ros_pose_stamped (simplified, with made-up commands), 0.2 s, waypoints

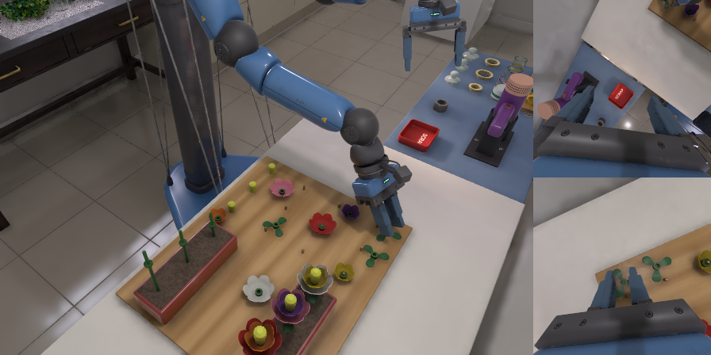R 716 -265 42, 56 -14 -82, -26 -97 0, 26. L 632 42 253, 29 -10 -95, -89 -40 -23, 94. Base. Camera 807 -846 711, -41 58 -71, 81 58 0
right_pose: {position: {x: 0.7158, y: -0.2651, z: 0.0418}, orientation: {x: 0.946, y: -0.123, z: 0.299, w: 0.037}}
right_gripper: {position: 0.0260}
left_pose: {position: {x: 0.6318, y: 0.0424, z: 0.2535}, orientation: {x: -0.824, y: 0.545, z: -0.148, w: 0.039}}
left_gripper: {position: 0.0940}
base: {forward: 0.0000, left: 0.0000, turn_left: 0.000}

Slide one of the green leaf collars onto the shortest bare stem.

right_pose: {position: {x: 0.7146, y: -0.2649, z: 0.0333}, orientation: {x: 0.945, y: -0.124, z: 0.299, w: 0.037}}
left_pose: {position: {x: 0.6316, y: 0.0424, z: 0.2534}, orientation: {x: -0.824, y: 0.545, z: -0.148, w: 0.039}}
base: {forward: -0.0001, left: -0.0002, turn_left: 0.000}
